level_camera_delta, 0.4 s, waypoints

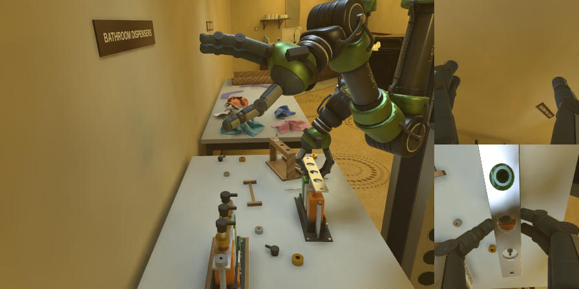R 288 471 887, 0 100 0, 100 0 -9, 32, tips 0 -25 144, 12 25 147, -12 25 147. L -1 82 468, -98 8 -19, 19 73 -66, 126, tips 0 75 145, 12 -74 147, -12 -74 147. Base. Camera 653, -2 37 93, 100 7 0

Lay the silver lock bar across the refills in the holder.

R500504500500500500485t500517495i500483494m500483494 L500500500500500500500 B500500500
